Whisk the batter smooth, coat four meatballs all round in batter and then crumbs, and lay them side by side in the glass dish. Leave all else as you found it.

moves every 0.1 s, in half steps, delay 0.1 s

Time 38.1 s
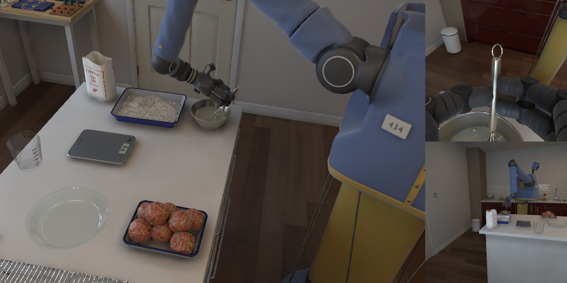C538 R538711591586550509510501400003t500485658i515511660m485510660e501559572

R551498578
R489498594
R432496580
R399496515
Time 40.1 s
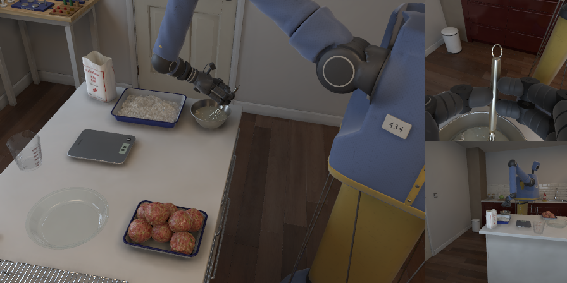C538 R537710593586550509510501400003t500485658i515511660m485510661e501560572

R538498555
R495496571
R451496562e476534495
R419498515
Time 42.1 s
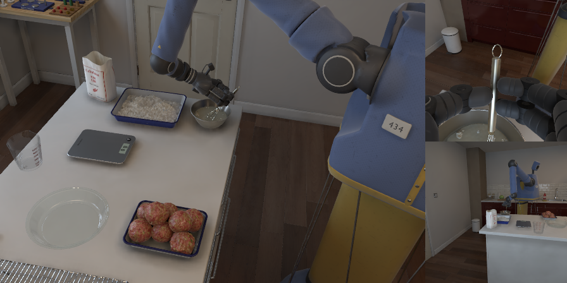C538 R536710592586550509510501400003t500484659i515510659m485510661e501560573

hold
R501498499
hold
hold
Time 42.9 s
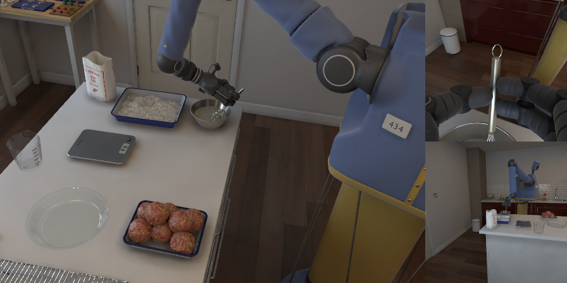C538 R539710593586550508509500400003t500484659i515510659m485510661e502559573

hold
Rt500514490i500489494m500490494
hold
hold
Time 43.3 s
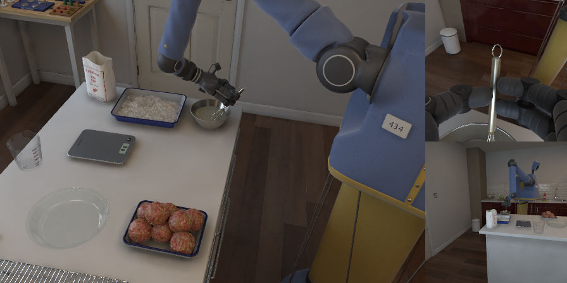C538 R539710593586550508509500400003t500484659i515510659m485510661e502559573

hold
hold
hold
hold
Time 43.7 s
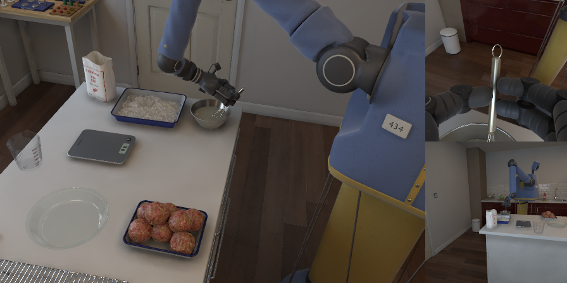C538 R539710593586550508509500400003t500484659i515510659m485510661e502559573

R529498517
R551498537
R530498562
R490498577
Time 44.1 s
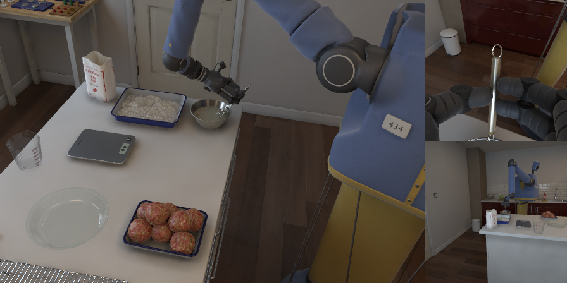C538 R545710601586550508509500400003t500484659i515510659m485510661e502559573

R447498563
R420498531
R417498487e472538490
R428498452
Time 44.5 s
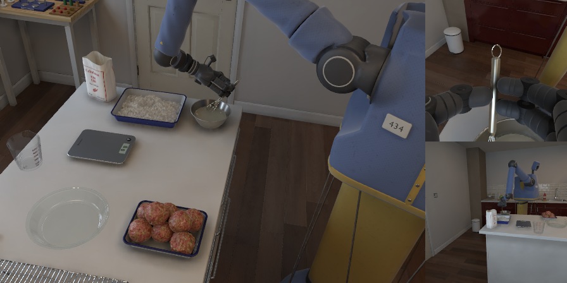C538 R530710608586550508509500400004t500484659i515510659m485510661e498564571

R457498425
R492498412
R530498415
R560498433
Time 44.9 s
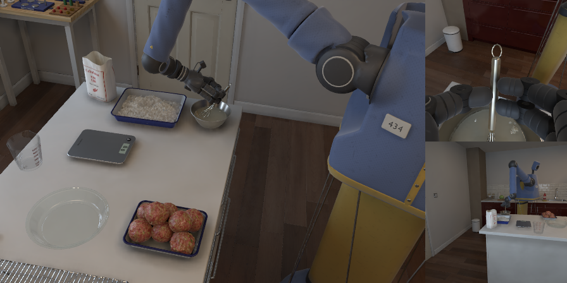C538 R526711591586550509510501400004t500484659i515510659m485510661e498563571

R582498468
R590498503
R578498542
R553496574
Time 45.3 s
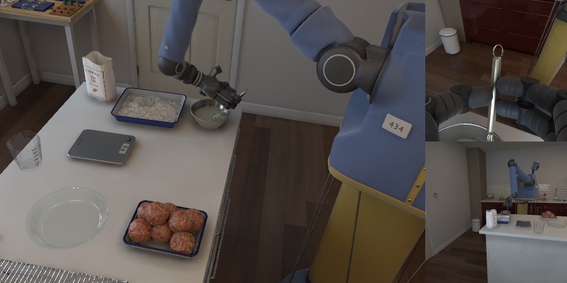C538 R543711591586550509510501400003t500484659i515510660m485510661e503559574

R514496591
R476496588
R441496563t500515490i500493497m500485492e476536495
R420498531
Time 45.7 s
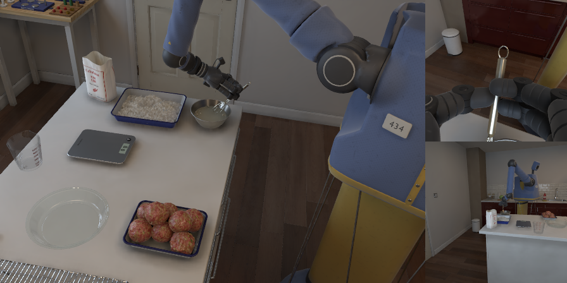C538 R539710608586550507509500400000t500487657i515501654m485513662e500561573

R417498487t500513492m500482490
R428498452
R457498425
R491500411t500509495i500494499m500492496
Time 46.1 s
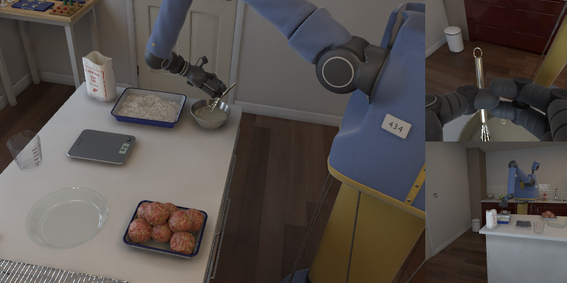C538 R524710601586550508509500400000t500492655i515502655m485502657e497564570

R529498416
R546498441
R531498474t500510495
hold
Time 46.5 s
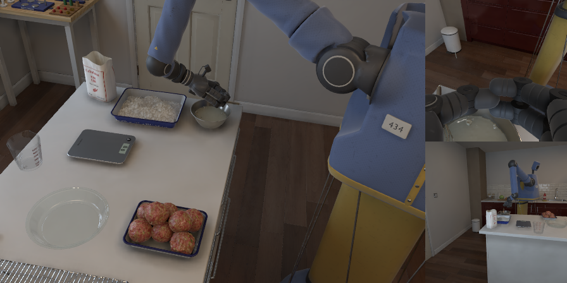C538 R530710588586550509510501400000t500493656i515502656m485502658e500562572

R501498501
Rt500506497i500497500m500496498
Rt500502499i500500501m500499499
Rt500499500i500503502m500502500
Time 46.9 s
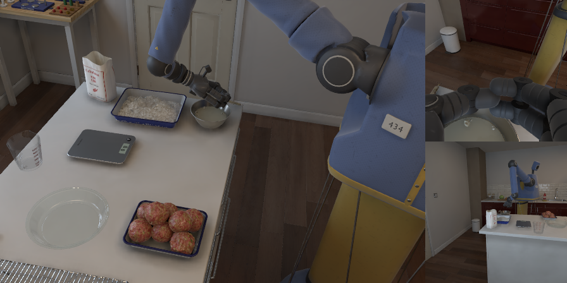C538 R530711588586550508509500400000t500493657i515502657m485503659e500562572

Rt500497501i500505503m500503501
Ri500504502
Rm500501500
Rt500500499i500501500
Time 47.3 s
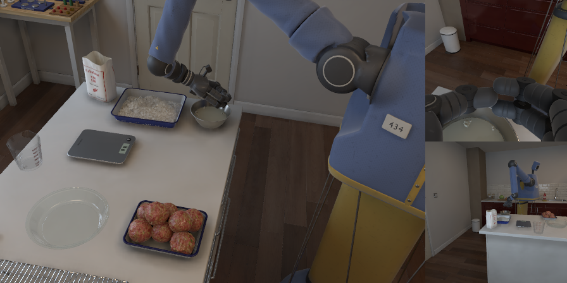C538 R530710588586550508509500400000t500490658i515506659m485506660e500562572

Rt500506496i500495497m500495497
Rt500512493i500491495m500491495
Rt500512493i500490495m500490494
Rt500508495i500493496m500493496
